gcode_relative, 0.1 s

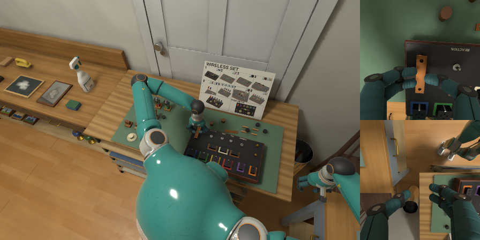R 395 -307 214, 1 0 -100, -48 88 0, 36, tips 0 -27 146, 12 26 147, -12 26 147. L 324 268 94, -1 0 -100, 44 -90 -1, 12, tips 0 16 129, 12 -13 131, -12 -13 131. Base. Camera -109 -166 1118, 34 46 -82, 72 -68 -8

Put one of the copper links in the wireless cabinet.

T1 G91 G1 X0.0 Y0.0 Z0.0 A0.0 B0.0 C0.0 S36.2
T2 G91 G1 X0.3 Y0.0 Z-2.1 A0.2 B-0.2 C0.0 S0.0
